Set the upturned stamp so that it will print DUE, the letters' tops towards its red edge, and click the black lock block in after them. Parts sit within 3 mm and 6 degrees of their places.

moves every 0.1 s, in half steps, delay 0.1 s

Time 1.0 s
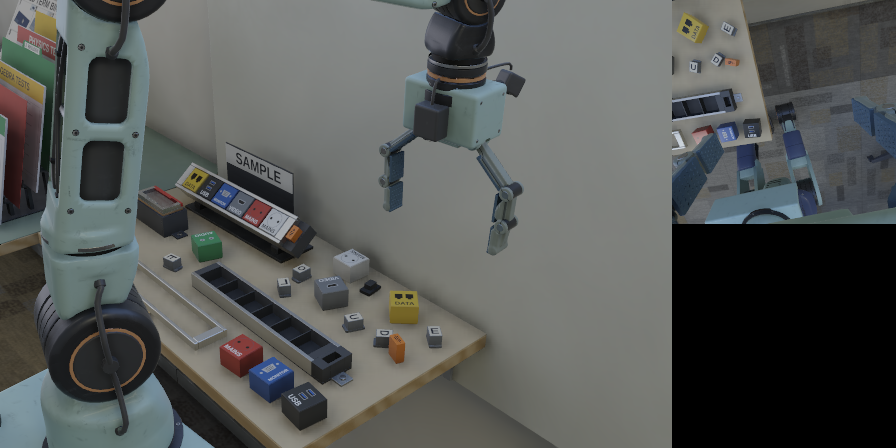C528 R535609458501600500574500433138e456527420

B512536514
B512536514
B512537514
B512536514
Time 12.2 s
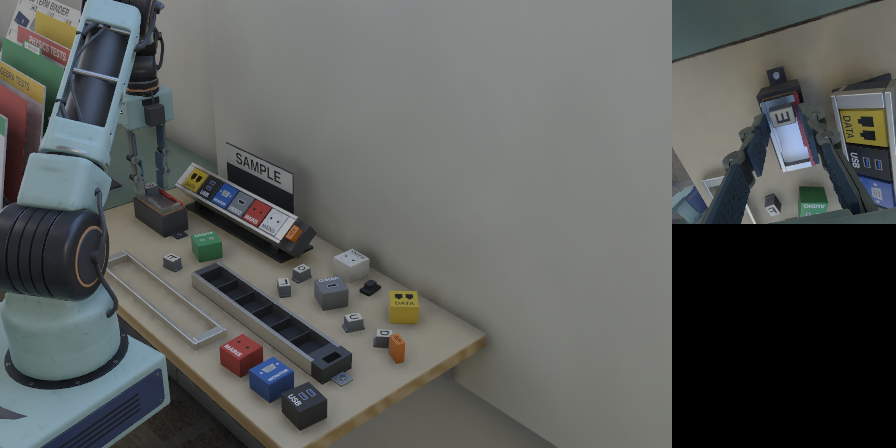C528 R414662598500600500574501567041e431558519

R536456437500504500500
R553462408500506500500
R563468395500508500500
R568474391500510500500
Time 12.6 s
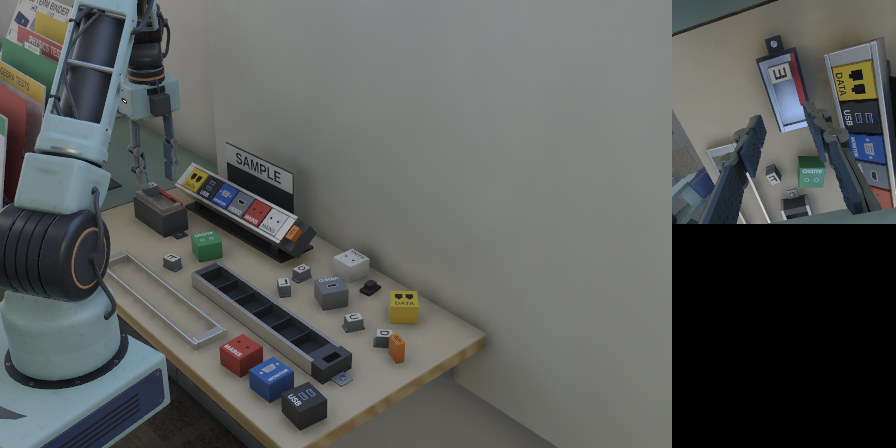C528 R421653586500600500576500565047e434547507

R572476390498510501500
R576480395496510500500
R582484399496512500500
R587486401498512501500
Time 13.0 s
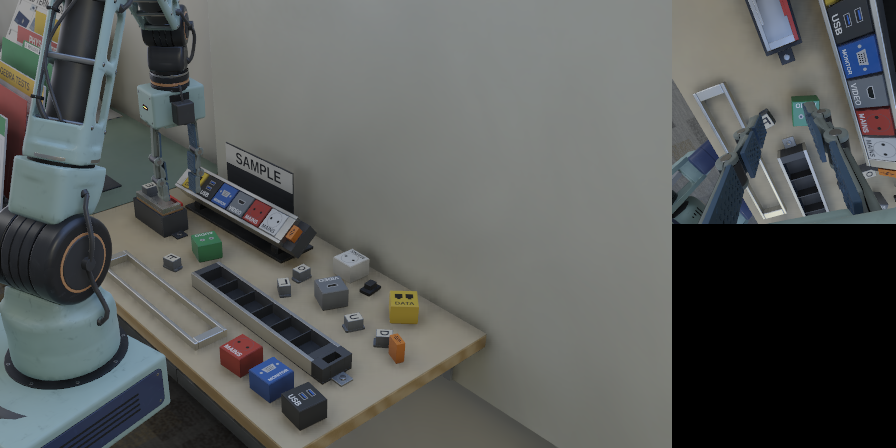C528 R437648563500600501580500559047e435535486

R591488402498512501500
R594492409497512499500
R598494414497514499500
R601498417498514501500
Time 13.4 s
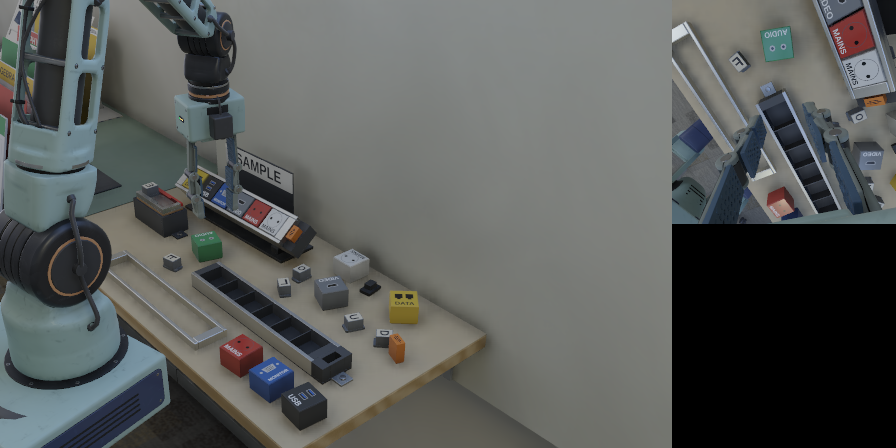C528 R457645543500600501586500552047e434529471

R605502420498512501500
R609508427497510499500
R611514431497512499500
R612524435497512499500
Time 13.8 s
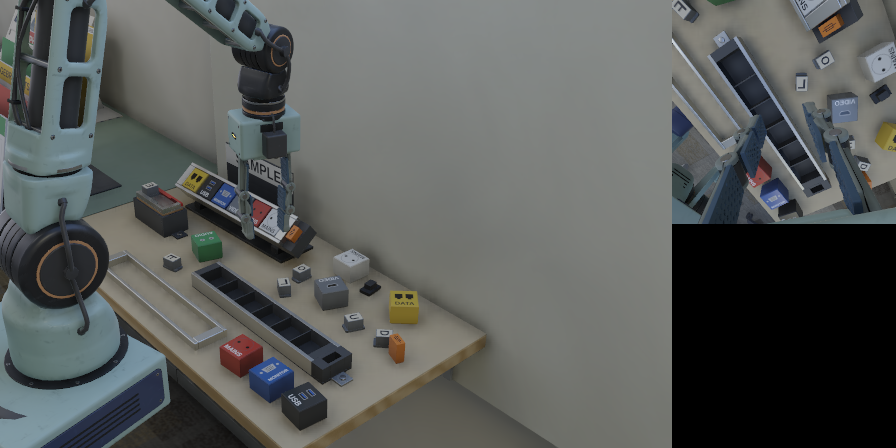C528 R480646526499600501590500544047e436529466

R612534439499510498500
R604548446499508498500
R588566456499508498500
R562570471
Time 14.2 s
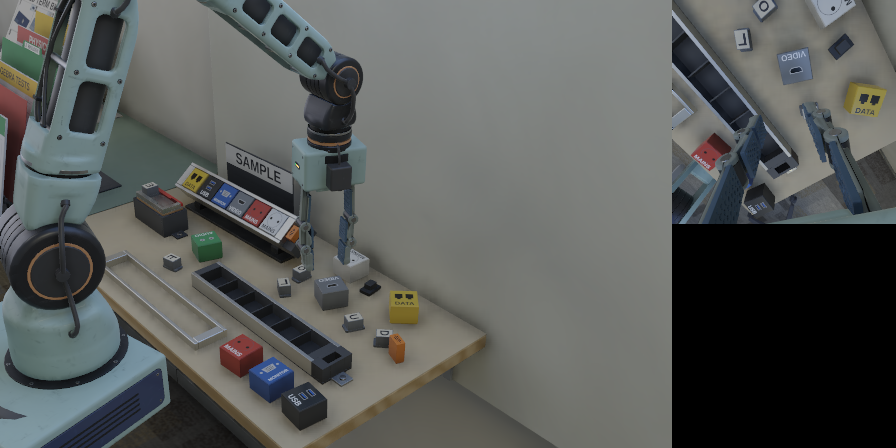C528 R504653512499600500593501536047e448532468

R533560486499504498500
R513538495
R502518499
R500504500
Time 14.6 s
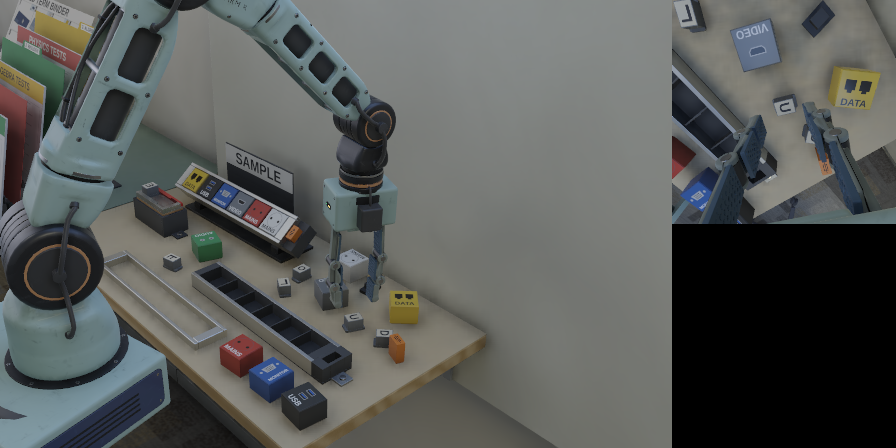C528 R513666508499600500594501533047e459537472

hold
hold
R500512500
R501526497501498497500
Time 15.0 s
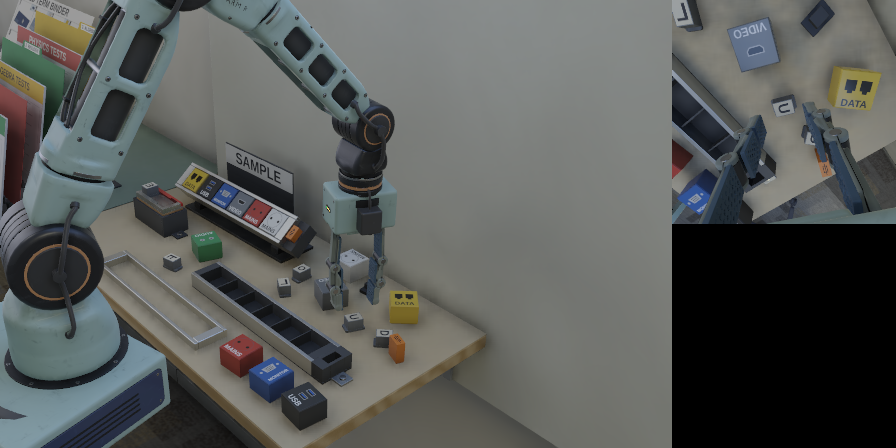C528 R513666508500600500594501533047e459537472

R501536497
R501538497
R500528500
R500516500500500500460
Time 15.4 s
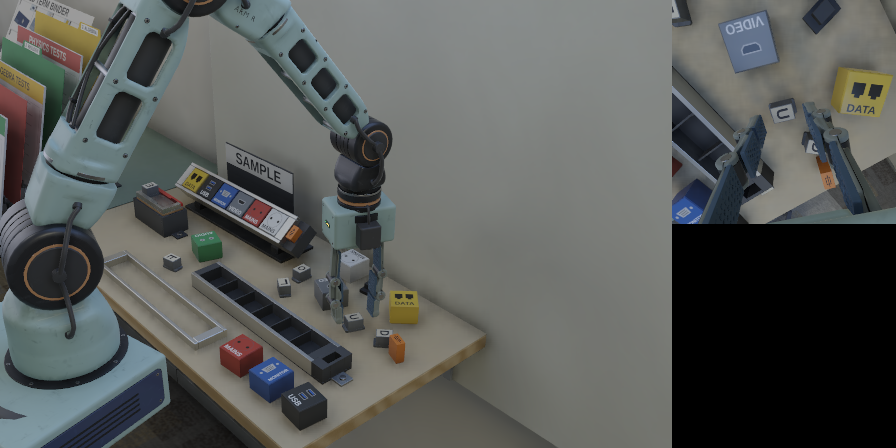C528 R513673508501600500594499534047e462539473

R500506500500500500460
R500502500500500500460
R500500500500500500462
hold
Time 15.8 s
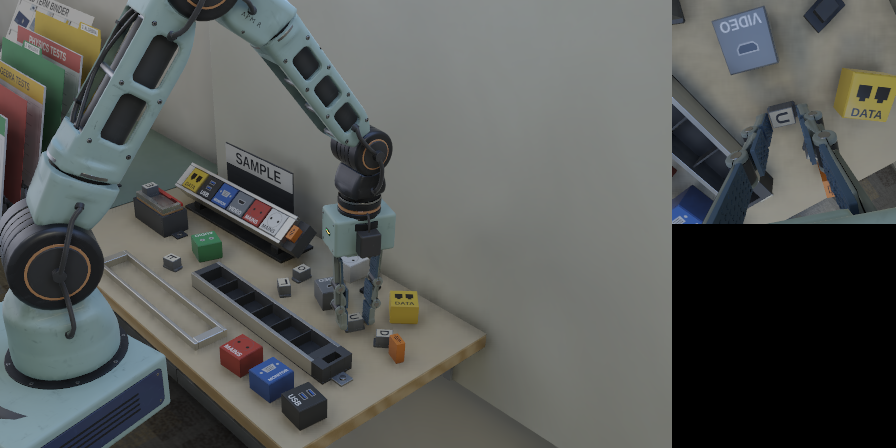C528 R513675508500600500594500534026e463540474

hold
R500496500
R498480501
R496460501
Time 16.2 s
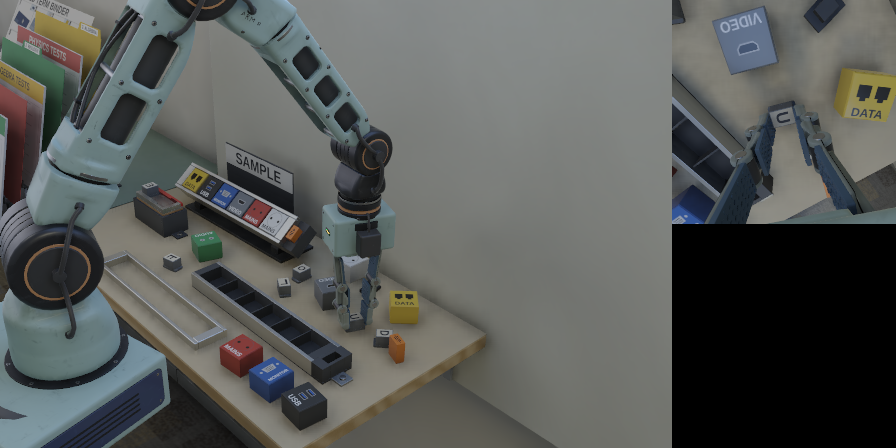C528 R513675508500600500594500534025e463540474

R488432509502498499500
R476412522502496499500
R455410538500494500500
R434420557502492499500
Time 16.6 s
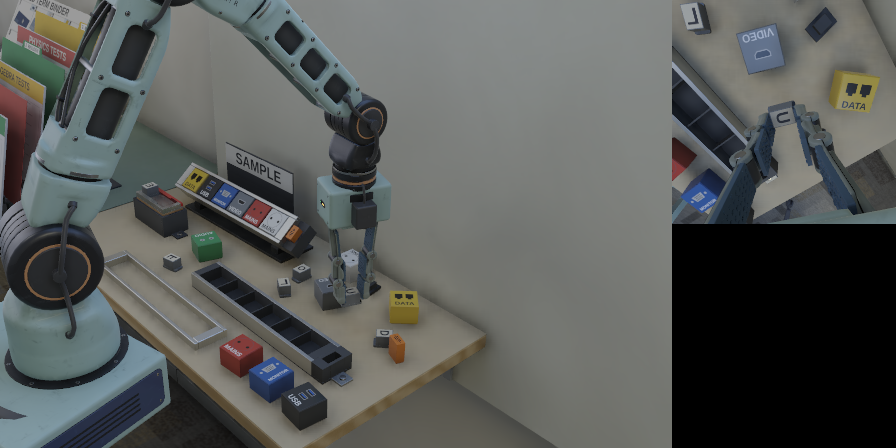C528 R511661510501600501593498536026e454535470

R421438568502490499500
R413450575503488501500
R410460579504488500500
R409468581504488500500
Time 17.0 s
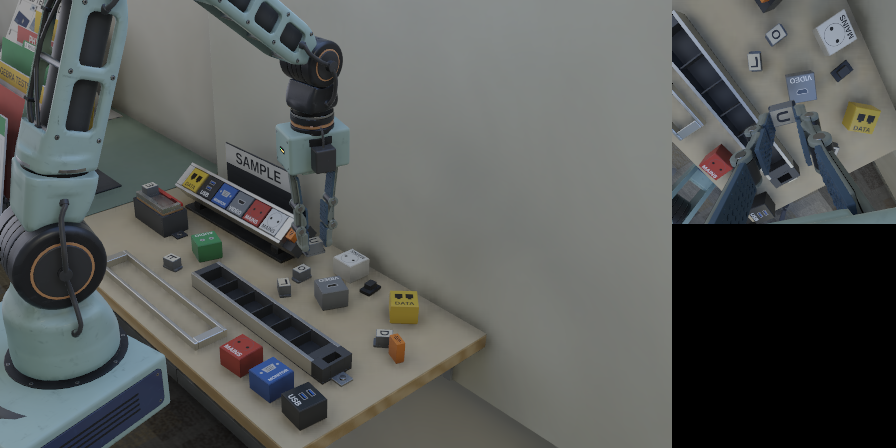C528 R494647523502600503591497542025e441530467

R407478582504486499500
R409484581504486499500
R407490582506488500500
R407494582506488500500
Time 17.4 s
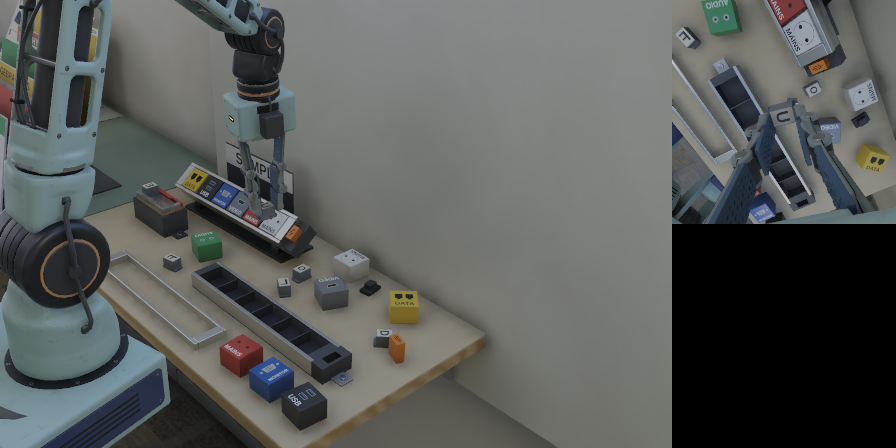C528 R474641541503600506586494551025e435529469

R406500584506486498500
R406504584504486499500
R409512583504488499500
R410518585506488498500
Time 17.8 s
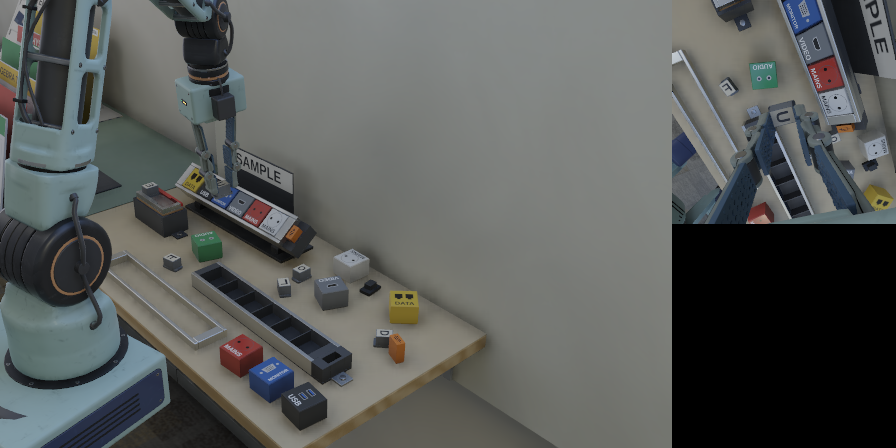C528 R453641559504600509581492559025e434531476

R410526585506490498500
R413534582506490498500
R426548575504492499500
R440558563504494500500
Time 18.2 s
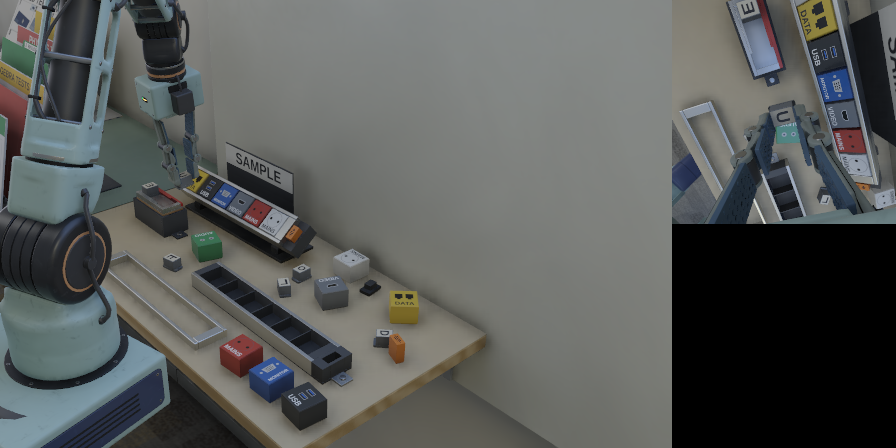C528 R433646576505599511576489564025e434536490

R464556541504496500500
R486544520
R498524507
hold
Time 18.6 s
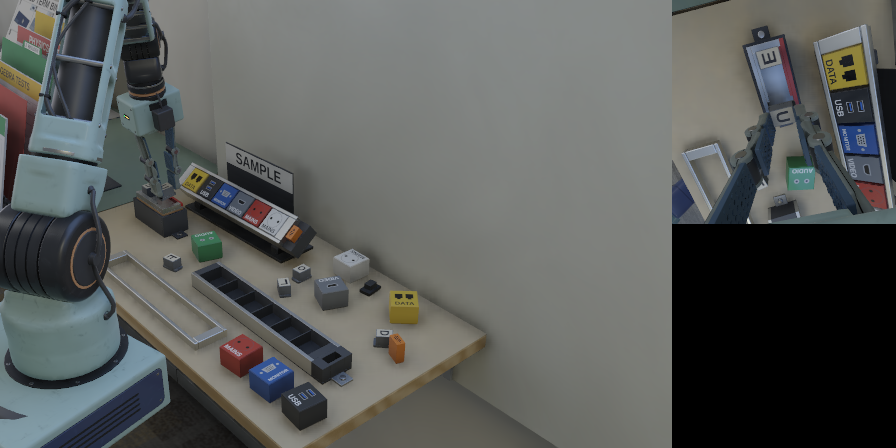C528 R424658586505599513574488567025e432543502

hold
hold
R504504499
R504506500498500501500
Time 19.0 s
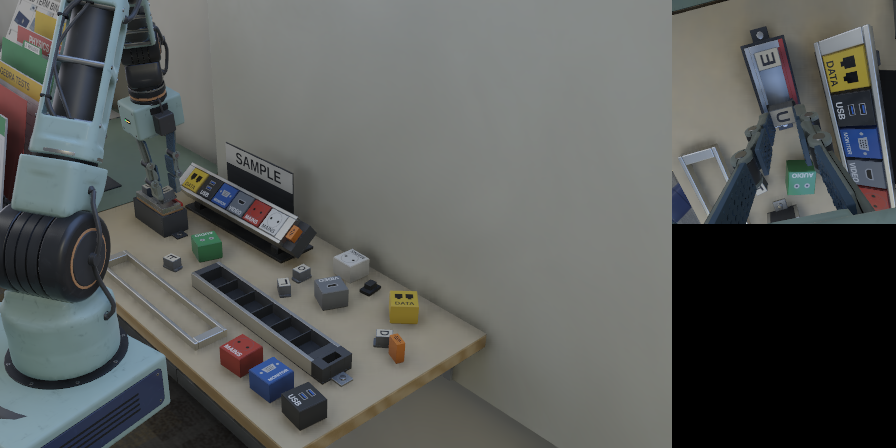C528 R424659586505599514574487566025e432543502

R503510501
R499510498
R498508494
R499502492
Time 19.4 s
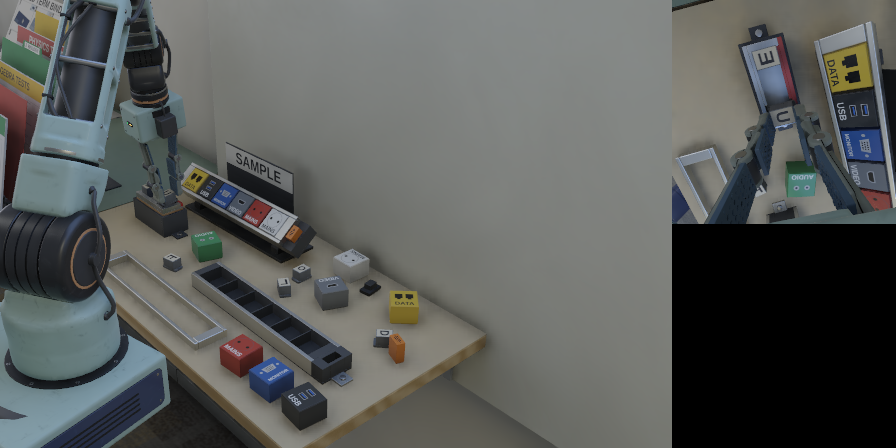C528 R425660586504599513574488567025e433544504

R499502496494500502500
R500504500489500504500
R501508504483500506500
R502510506483500506500
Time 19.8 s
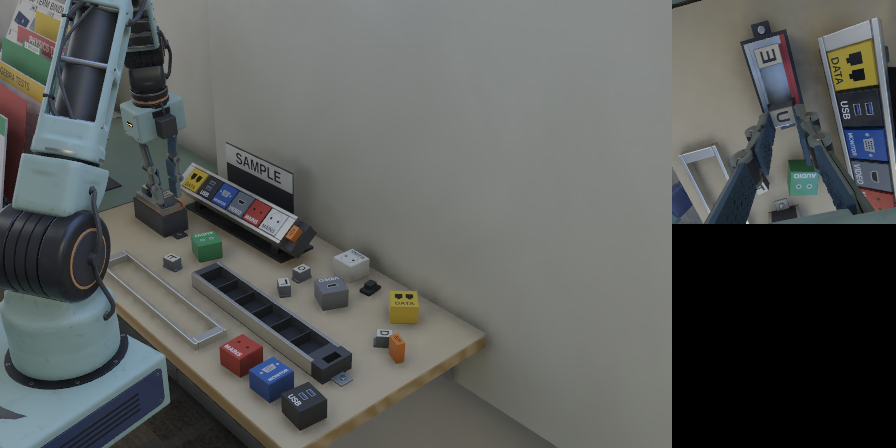C528 R424661586503600509574491567025e434545505

R502512506487500505500
R501512504494500500500
R501514504
hold
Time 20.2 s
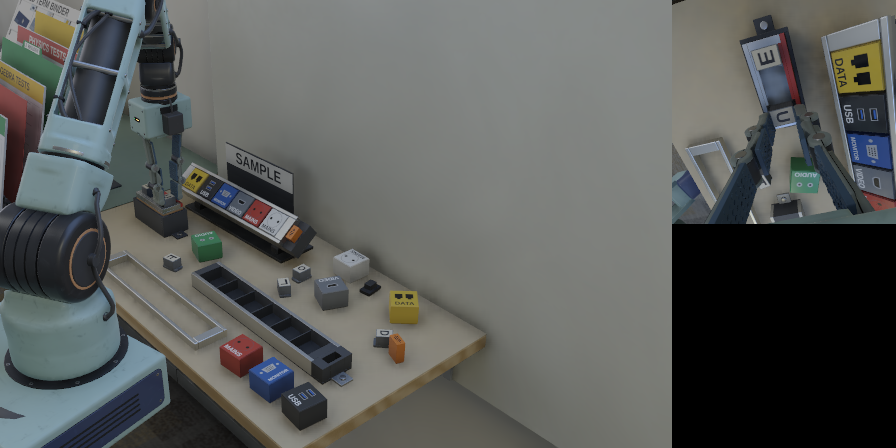C528 R425662587500600499574501567025e436550510

hold
R496512506
R490510512500502500500
R478508526
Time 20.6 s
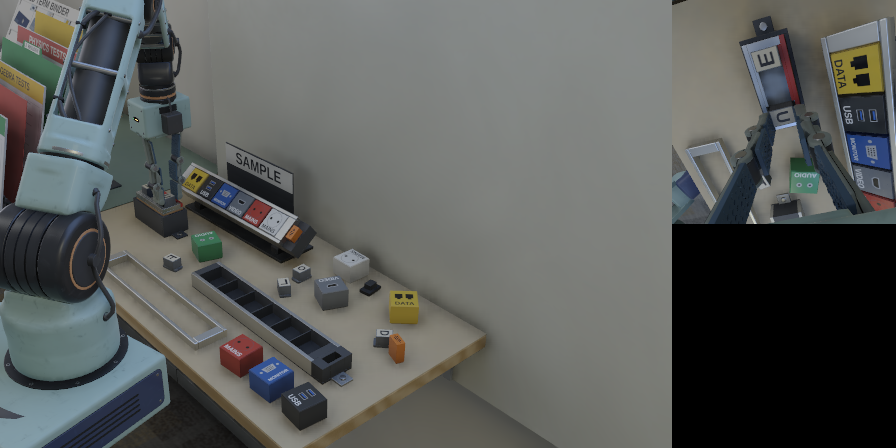C528 R424662587500600500574500567025e436550511

R470506533
R468504533
R476502526
R487502516
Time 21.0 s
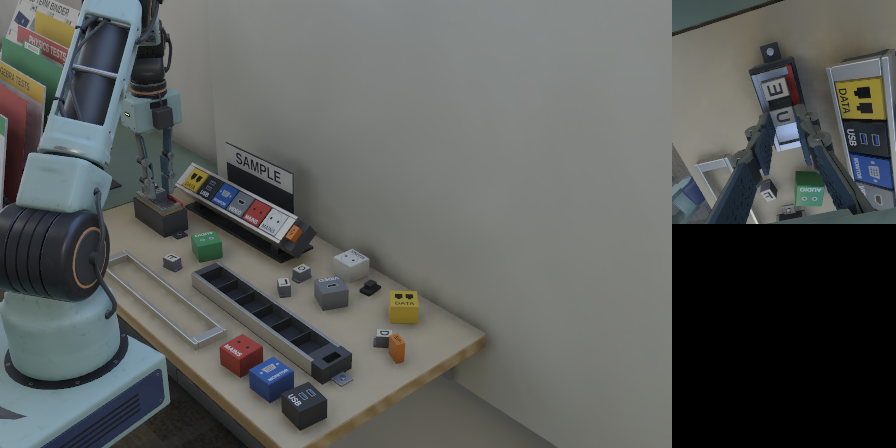C528 R419662593500600499575501567025e433554515

hold
hold
hold
R500502500500500500510
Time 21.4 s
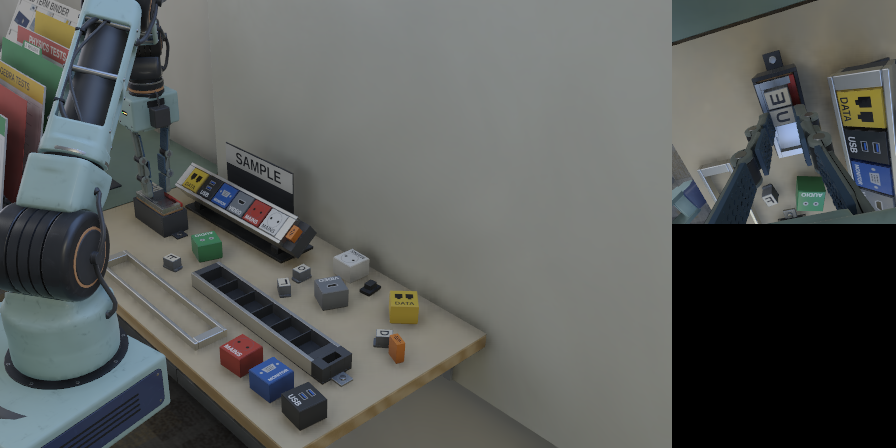C528 R418662594500600499574500567025e432555516

hold
hold
hold
R500490500502500499512
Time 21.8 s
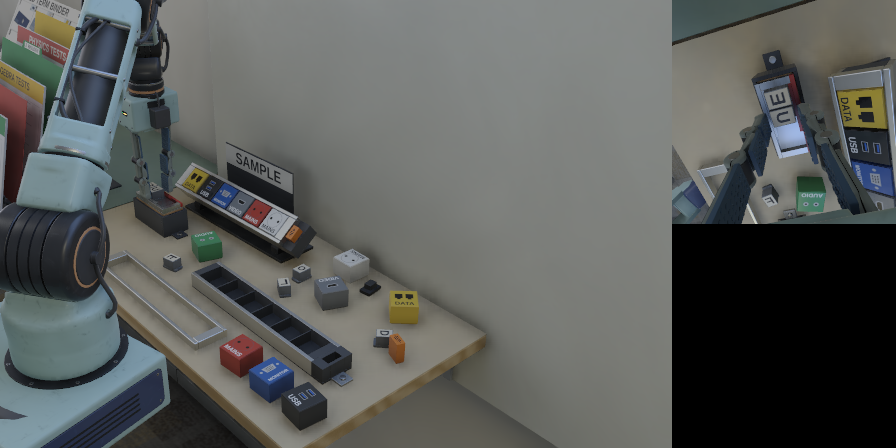C528 R418662594500600499574501567035e432555516

R501472497
R515460477500502500500
R536458442500506500500
R554464411500512500500
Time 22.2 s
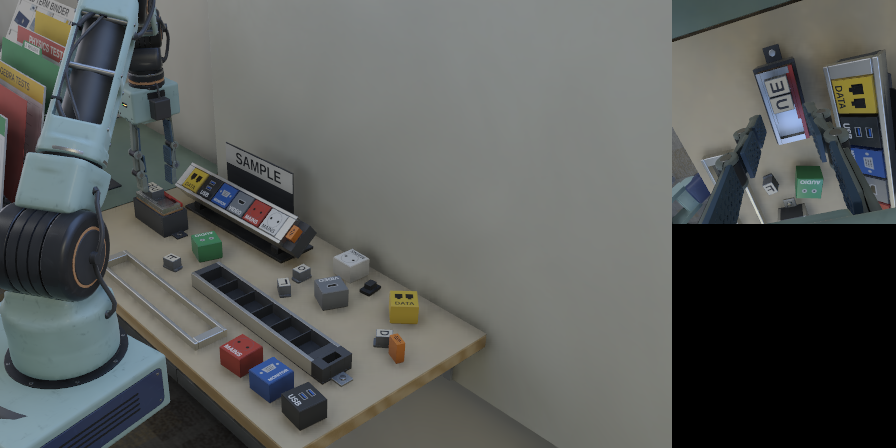C528 R420656591500600500575500566047e433552513

R565468399500514500500
R570474397498516501500
R574478395498518501500
R577480397498520501500
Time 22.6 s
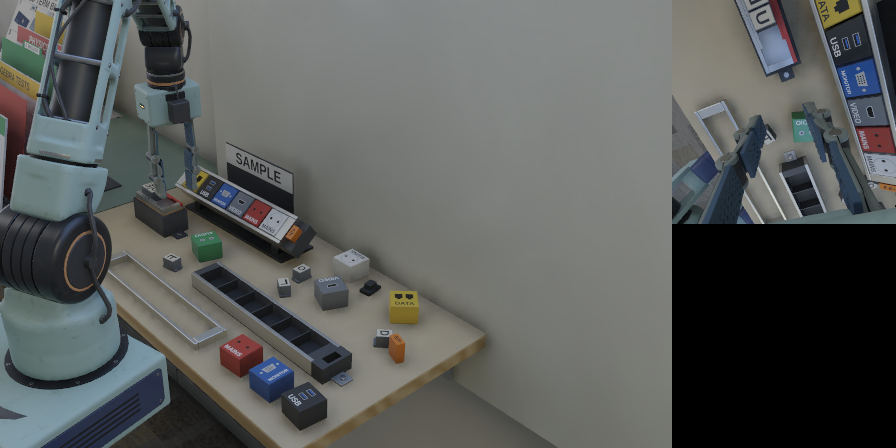C528 R434650570500600501582499557047e436539494

R578482400498522501500
R583486403496524500500
R587488408496522500500
R590490411498522501500
